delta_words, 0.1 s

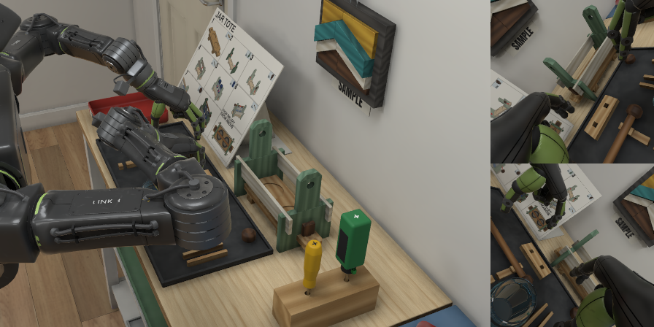R -120 760 1033, 19 98 5, 66 -17 73, 71, tips 15 8 126, 23 97 127, 6 90 125, -10 40 64, -21 39 58. L -147 773 1220, 7 100 0, -100 7 6, 84, tips 15 2 124, 23 -96 125, 6 -96 125, -10 -40 66, -22 -39 59. Base. Camera 916, 1 57 82, 100 -2 0

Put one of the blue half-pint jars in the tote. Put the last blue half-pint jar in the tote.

R left 39 away 22 tipnear 6 ccw 1 tipleft 3 open 11t500489499i501502499m500506500r500500502l500500502 L left 35 away 41 tipaway 2 cw 5 open 1t500500500i500500500m500500500r500500500l500500500 B500500500
